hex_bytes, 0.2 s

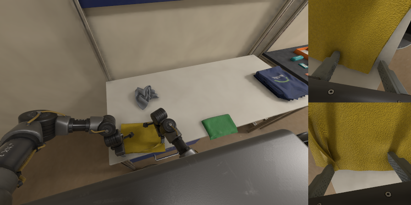R 37 755 270, 5 99 -15, -32 16 94, 105. L -202 763 174, 1 100 -3, 32 -3 -95, 74. Base. Head -14 54. Camera 1603, 0 81 58, 100 0 0

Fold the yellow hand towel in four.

8028377ED8508067FB0B9800800800800800800527800800800800800
